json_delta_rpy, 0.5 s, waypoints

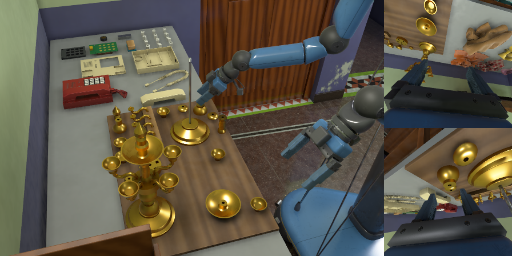R 571 -398 80, 61 -23 -76, 36 93 0, 58. L 527 216 294, 66 0 -75, 0 100 0, 94. Base. Camera 945 718 955, -22 -72 -66, -96 29 0

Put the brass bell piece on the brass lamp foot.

{"right": {"position": {"x": 5.1, "y": 7.7, "z": -7.6}}, "left": {"position": {"x": 0.0, "y": 0.1, "z": 0.0}}}
